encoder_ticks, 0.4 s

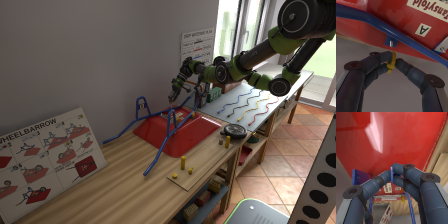R joints -6 12 94 14 -64 -167, 606 -88 174, 0 38 -93, -100 0 0, 0, tips 0 -7 144, 12 7 145, -12 6 146. L joints -24 43 43 -44 -96 -47, 717 52 163, 36 8 -93, -21 98 0, 4, tips 0 12 145, 12 -7 146, -12 -11 147. Torso joints 717. Base. Camera -59 967 730, 58 -66 -48, -75 -66 1
1977,2188,3119,2208,1324,146,0,0,-7,144,12,7,145,-12,6,146,1774,2540,2537,1552,958,1515,4,0,12,145,12,-7,146,-12,-11,147,717,0,0,2048

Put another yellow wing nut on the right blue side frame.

1977,2187,3109,2208,1332,142,0,0,20,128,12,-18,131,-12,-17,132,1772,2556,2480,1552,984,1550,0,0,2,141,12,0,143,-12,0,143,717,0,0,2048
